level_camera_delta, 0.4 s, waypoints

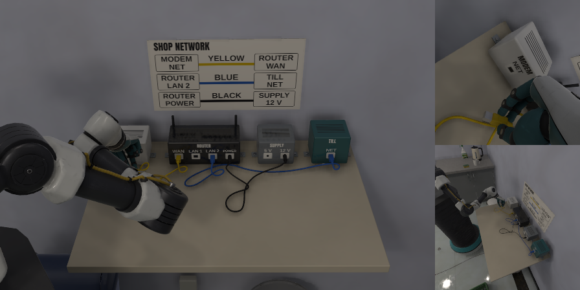R -266 927 1161, 32 94 -10, -10 14 98, 7, tips 14 36 124, 24 59 125, 6 58 124, -10 43 56, -22 42 51. Base. Camera 994, -1 59 81, 100 2 0

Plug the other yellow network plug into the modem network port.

R492503501527553515493t503519493i498490496m500492496r500500500l501500501 B500500500
